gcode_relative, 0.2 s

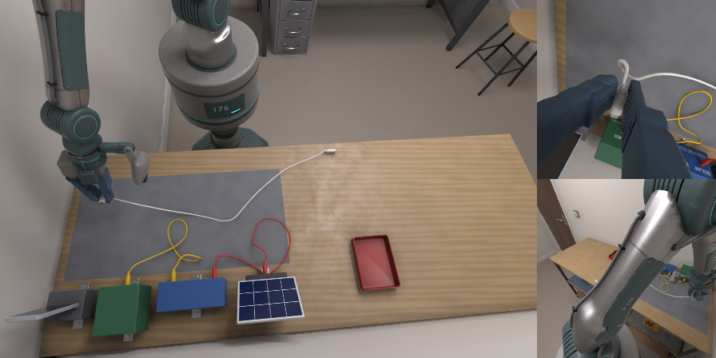R 438 -394 143, 24 -21 -95, 22 96 -16, 11. Base. Camera 815 -99 852, -37 17 -91, 33 94 4

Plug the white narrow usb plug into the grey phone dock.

G91 G1 X-2.7 Y-19.4 Z-1.8 A-0.2 B-0.1 C-1.9 S0.0
